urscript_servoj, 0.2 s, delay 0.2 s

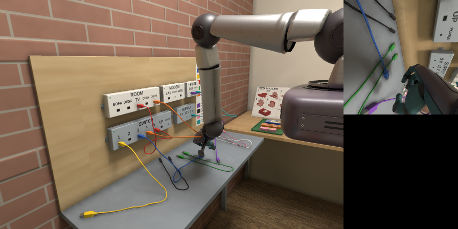R joints 5 80 -12 96 35 -46 -51, 520 -248 882, -5 -71 -70, 100 -7 -1, 17, tips 17 25 106, 17 70 108, 6 44 74, -10 40 66, -21 39 60. Torso joints 907. Base. Camera 80 568 1278, 61 -76 -24, -79 -62 -4
servoj([0.0936, 1.4012, -0.2033, 1.6841, 0.6033, -0.8033, -0.8816])
rq_move(209)
set_thumb([0.017, 0.025, 0.106])
set_index([0.017, 0.070, 0.108])
set_middle([0.006, 0.044, 0.074])
set_ring([-0.010, 0.040, 0.066])
set_little([-0.021, 0.039, 0.060])
set_torso([0.907])
set_base([0.000, 0.000, 0.0000])

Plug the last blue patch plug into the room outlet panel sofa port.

servoj([0.0778, 1.4053, -0.2094, 1.6071, 0.6568, -0.7394, -0.9364])
rq_move(210)
set_thumb([0.017, 0.024, 0.106])
set_little([-0.021, 0.040, 0.060])
